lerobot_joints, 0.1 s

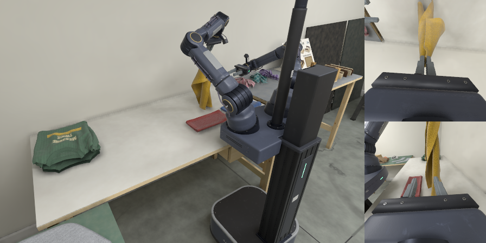R joints 45 57 32 74 32 83 -122, 524 -207 1060, -1 99 -10, 100 1 0, 43. L joints 0 48 71 77 -79 92 -116, 541 2 1237, 49 1 -87, -1 100 0, 5. Torso joints 592. Base. Camera -626 918 1589, 74 -45 -50, -53 -85 -3
{"right_j1.pos": 44.6, "right_j2.pos": 56.7, "right_j3.pos": 32.4, "right_j4.pos": 73.7, "right_j5.pos": 32.0, "right_j6.pos": 83.2, "right_j7.pos": -121.6, "right_grip.pos": 39, "left_j1.pos": 0.1, "left_j2.pos": 47.6, "left_j3.pos": 71.2, "left_j4.pos": 76.8, "left_j5.pos": -79.3, "left_j6.pos": 91.6, "left_j7.pos": -116.1, "left_grip.pos": 4, "t1.pos": 592.0, "forward.pos": 0.0, "left.pos": 0.0, "turn_left.pos": 0.0}

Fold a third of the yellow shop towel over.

{"right_j1.pos": 45.2, "right_j2.pos": 56.5, "right_j3.pos": 32.2, "right_j4.pos": 76.3, "right_j5.pos": 31.6, "right_j6.pos": 81.5, "right_j7.pos": -123.2, "right_grip.pos": 37, "left_j1.pos": 2.0, "left_j2.pos": 46.8, "left_j3.pos": 71.8, "left_j4.pos": 82.7, "left_j5.pos": -79.6, "left_j6.pos": 90.1, "left_j7.pos": -112.3, "left_grip.pos": 3, "t1.pos": 592.7, "forward.pos": 0.0, "left.pos": 0.0, "turn_left.pos": 0.0}
